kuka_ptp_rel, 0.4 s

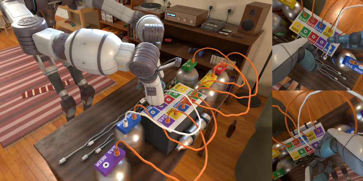R joints 109 18 -87 41 108 -84 84, 931 -57 291, -32 79 -52, 32 -43 -85, 0, tips 22 51 154, 24 68 156, 9 56 79. L joints 90 21 -61 78 67 -90 111, 829 -47 245, -19 -69 -69, -46 -56 69, 9, tips 21 -38 153, 24 -79 155, 8 -54 93. Torso joints 479. Base. Camera 1249 -584 781, -51 59 -63, 76 65 -1

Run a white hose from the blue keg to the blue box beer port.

L: PTP_REL {A1 0.75, A2 -1.36, A3 -3.14, A4 0.25, A5 -6.29, A6 0.65, A7 2.52}
L: GRIP(8.7)
